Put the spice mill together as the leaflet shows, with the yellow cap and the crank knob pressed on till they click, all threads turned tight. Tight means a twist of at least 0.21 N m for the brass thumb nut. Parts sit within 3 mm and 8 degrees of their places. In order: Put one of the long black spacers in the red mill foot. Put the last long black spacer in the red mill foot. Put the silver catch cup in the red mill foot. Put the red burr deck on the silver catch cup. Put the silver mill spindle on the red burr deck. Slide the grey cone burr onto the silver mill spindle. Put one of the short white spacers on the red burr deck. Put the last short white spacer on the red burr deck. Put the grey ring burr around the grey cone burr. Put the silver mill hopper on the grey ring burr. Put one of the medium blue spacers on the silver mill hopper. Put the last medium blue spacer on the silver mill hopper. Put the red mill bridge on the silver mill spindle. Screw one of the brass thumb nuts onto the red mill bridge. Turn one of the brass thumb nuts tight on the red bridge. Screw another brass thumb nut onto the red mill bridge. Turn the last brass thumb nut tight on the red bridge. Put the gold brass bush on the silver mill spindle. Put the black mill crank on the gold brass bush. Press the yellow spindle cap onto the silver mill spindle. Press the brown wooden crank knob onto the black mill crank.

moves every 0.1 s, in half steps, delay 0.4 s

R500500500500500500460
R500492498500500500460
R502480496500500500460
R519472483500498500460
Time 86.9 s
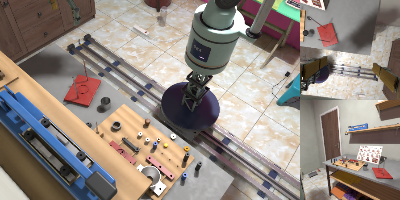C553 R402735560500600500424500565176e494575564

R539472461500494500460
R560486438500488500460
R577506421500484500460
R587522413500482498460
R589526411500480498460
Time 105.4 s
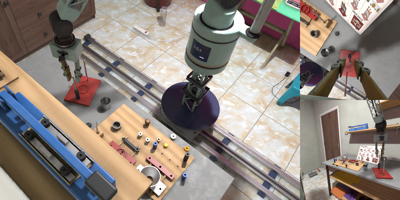C553 R421761478499600499403499524036e496587513

R531500481500496498500
R529500483500496500500
R529502483500496500500
R535504477500496498500
R557508464500492498500
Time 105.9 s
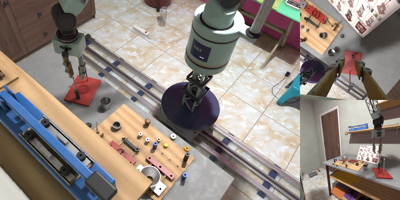C553 R429755474500600500402500520044e501583510

R580512451500488500500
R598514439500482500500
R606516436500480498500
R610516434500480498500
R608516434500480498500
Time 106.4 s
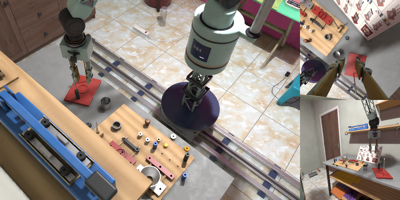C553 R438756469500600500401500516044e505581506

R608516434498480498500
R609518432498480496500
R611518432498480496500
R611518432500480496500
R610518434498480496500
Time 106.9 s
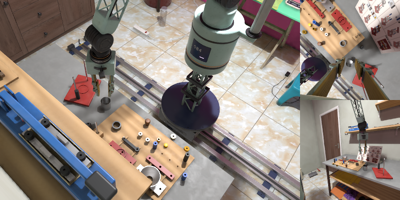C553 R466760452498600501400498498044e518577492

R610518434498478496500
R610518434498478496500
R611518432498480496500
R611518432498480496500
R609518432498480496500
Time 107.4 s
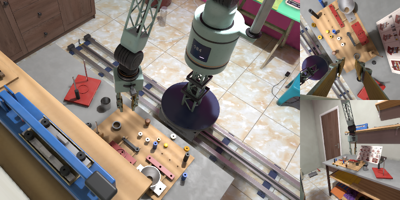C553 R496765434498600501402498480044e534577476

R609518432498480496500
R611518432498480496500
R611518432498480496500
R611518432498480498500
R609520432498480498500
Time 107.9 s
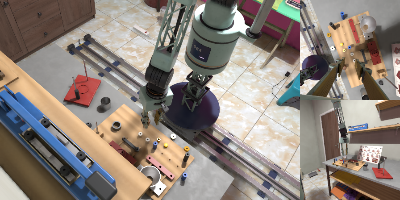C553 R525770416499600501408499461044e552579461

R602522436498480496500
R578534453498486496500
R551544468496492496500
R527540483496496496500
R508528494
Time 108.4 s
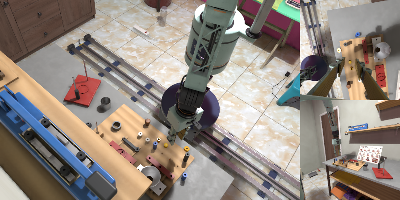C553 R555774398498600501417499445044e573584447

R500514498
R498508498
R498504500
hold
hold
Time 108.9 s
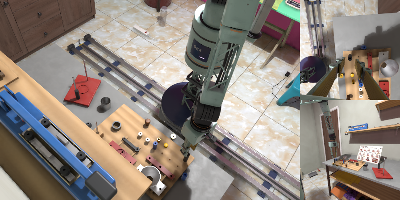C553 R568784391499600501421500438044e580592439

hold
R502510498
R506522498
R506538498
R502546498
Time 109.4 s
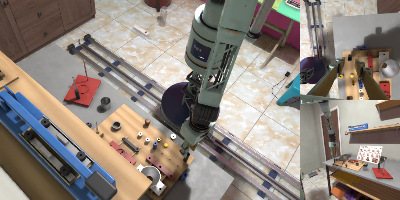C553 R567785391500600500421500438044e580593439

R500542498
R500530500
R500512500
hold
hold
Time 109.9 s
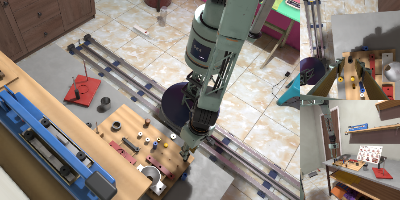C553 R568792390500600500421500439044e579598435

R500500502500500500467
hold
hold
hold
hold
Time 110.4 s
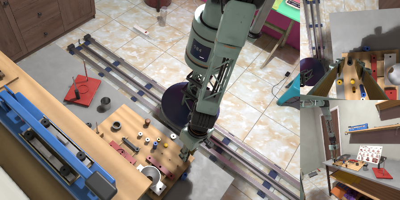C553 R568796390500600500421500439044e579602433

hold
hold
hold
R500486500
R496470504
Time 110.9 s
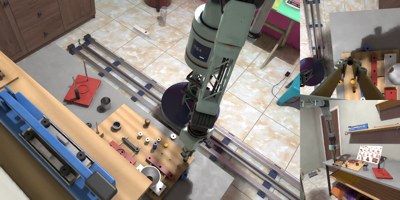C553 R568796390500600500421500439020e579602433

R481446515500502500500
R463432529500506500500
R438436554502512498500
R417452571502516498500
R405464579502518500500
R403464581502518500500
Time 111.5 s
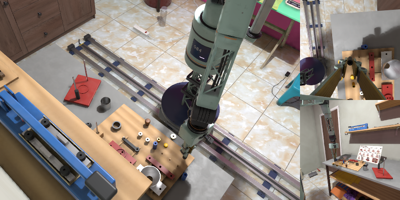C553 R566788392500600499420499439020e579596437

R403464581504518502500
R403466583504518502500
R405464583504518502500
R405464583504518502500
R403464581506518500500
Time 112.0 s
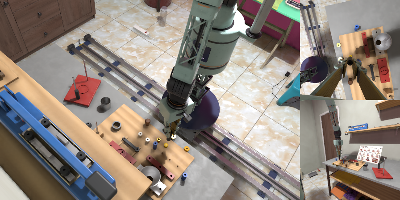C553 R543775411501600498412500452020e563583453

R403466581504518500500
R403466581504520502500
R405466583504518504500
R405466583504518502500
R403466583504518502500
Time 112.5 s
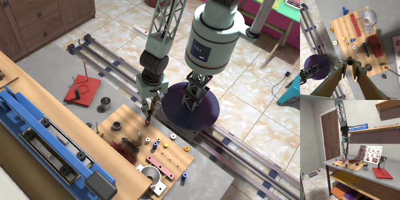C553 R517765433501600498406501467020e545574471

R401466581504518502500
R403464581504518502500
R403464581504520502500
R403466583504518502500
R403466581504518502500
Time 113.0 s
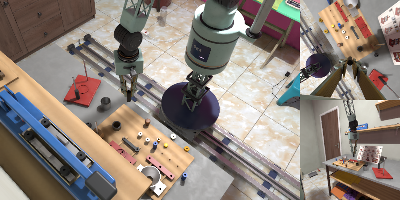C553 R491756455501600498401501484020e532567491

R403464581504518502500
R401464581504518504500
R401466583504518504500
R401466583504518502500
R403466581504518502500
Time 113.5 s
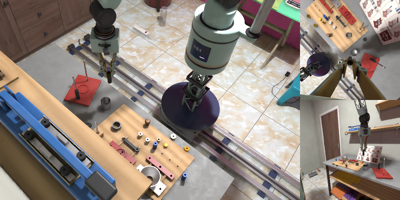C553 R465746476502600498400502501020e521564510

R405470577504518502500
R413478573502516504500
R432506556502512504500
R457532536
R477538515504502504500
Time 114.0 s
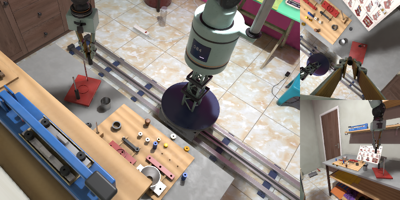C553 R440737497502600499402502517020e513565526

R492528506
R498516500
R500510498
hold
R500500500
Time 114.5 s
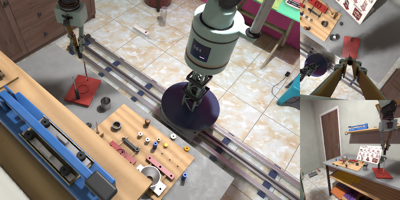C553 R427741508501600499403501525020e504570533

hold
hold
hold
hold
R502502504
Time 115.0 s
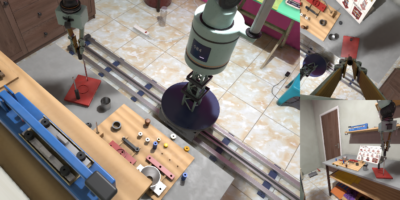C553 R427742508500600500403500524020e503571533

R504506508
R504508510
R502506508
R502506508
R502508508
R502508506
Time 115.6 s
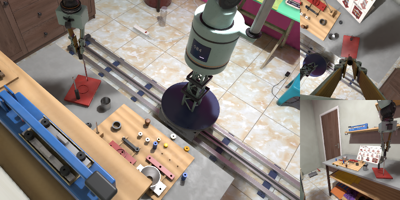C553 R427743509500600500403500524020e503571533

R502510504
R502512502
R500512500
R500510500
R500512500
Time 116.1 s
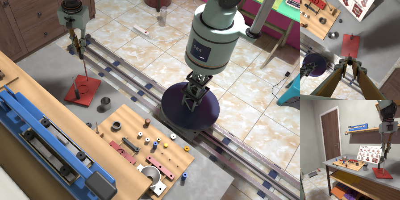C553 R427745511500600500403500524020e502572534

R500512500
R500500500
hold
hold
hold
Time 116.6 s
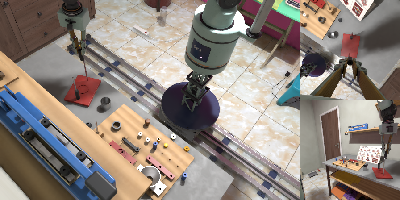C553 R427748511500600500403500524020e501573534

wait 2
R500492494
R498486490
R497484486
R497490484
R496494488
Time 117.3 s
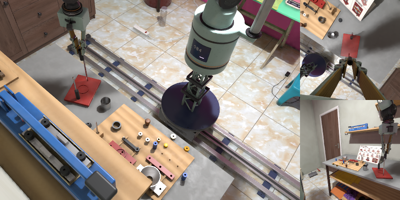C553 R427748511500600500403500524020e501573534

R498498494
R498500498
hold
hold
hold
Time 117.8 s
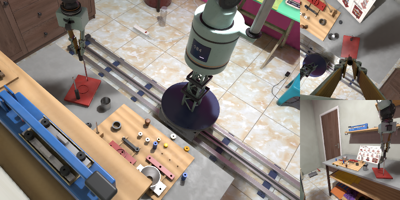C553 R427745508500600500403500524020e502572532

hold
R502500502
R504500506
R506502508
R506502510
R506502510
R506502510
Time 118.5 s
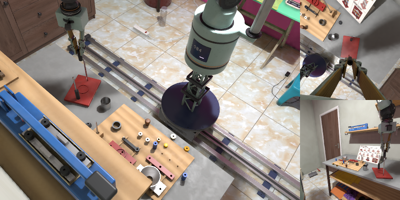C553 R427745508500600500403500524020e502572532

R506504510
R506504508
R504504506
R502506504
R502510502
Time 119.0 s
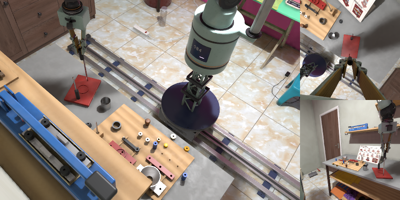C553 R428745510500600500403500524020e502572533

R502512502
R500512500
R500510500
R500506500
hold
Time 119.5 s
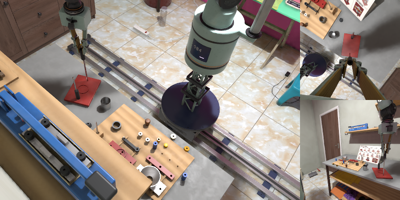C553 R429747512500600500403500524020e502572534

hold
R500514500
R500528500
R498550500
R500566500
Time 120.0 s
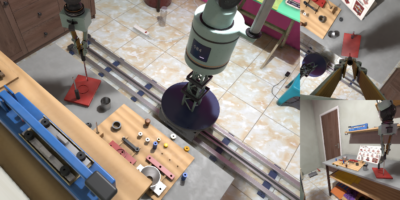C553 R429749512500600500403500524020e501573534

R500576500
R500576500
R500574500
R498574500
R498576500
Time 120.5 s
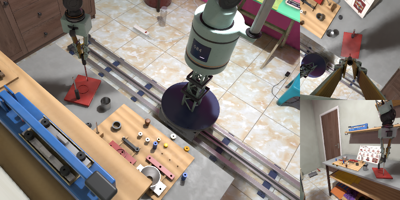C553 R429759512501600500403501524020e495579532

R498574500
R500568500
R500558500
R498540500
R498522500500500500516
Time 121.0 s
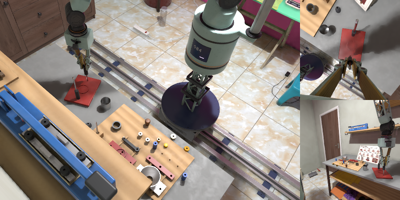C553 R429779512500600500403500524020e485593529

R498508500
hold
hold
hold
hold
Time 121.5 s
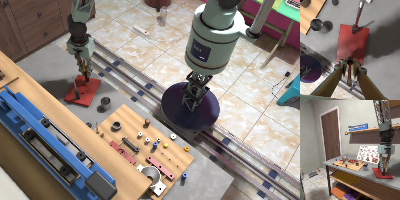C553 R429793512501600500403501524020e479603527

hold
hold
R500486500
R500470500
R502442500
R500420500
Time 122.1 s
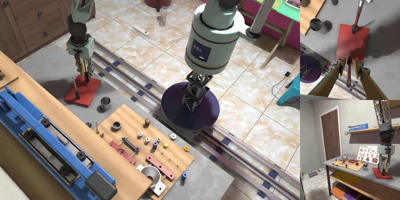C553 R429793512500600500403500524036e479603527

R500400500
R502392500
R504394496
R506404492500500498540
R511434482500498498540
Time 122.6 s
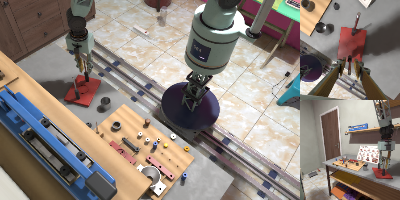C553 R429779512500600500403500524036e487590530

R517466475500494498540
R521490469502494498536
R525498467500494498500
R523500469500496498500
R519502475500498498500
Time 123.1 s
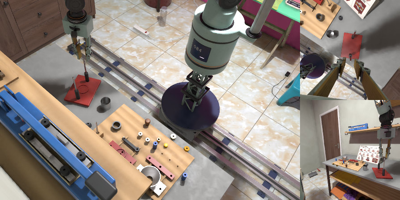C553 R431756510499600499403499524041e498576532

R521514471500498498500
R527526461498496498500
R540544443500492500500
R551556430500486500500
R559566418500484500500
